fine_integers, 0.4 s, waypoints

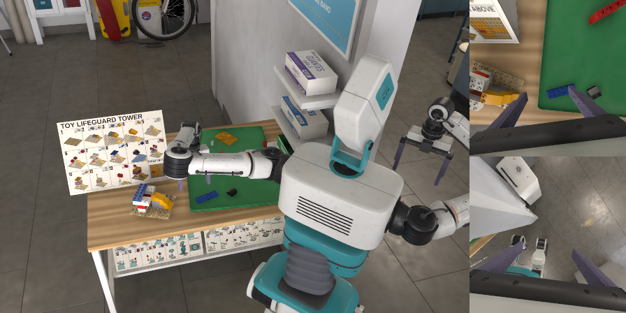R 330 -174 303, 0 0 -100, 0 -100 0, 128. L 59 575 72, -6 -7 -100, 83 -55 -1, 107. Base. Camera -912 -221 1246, 65 41 -64, 54 -84 2
32983,-17385,30325,-31406,-7,1,12800,5870,57527,7211,27349,14681,-1336,10660,0,0,0

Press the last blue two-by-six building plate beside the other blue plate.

32963,-17356,30341,-31399,-8,-6,12800,7767,52876,5342,26104,16295,-1589,10660,-7,9,2
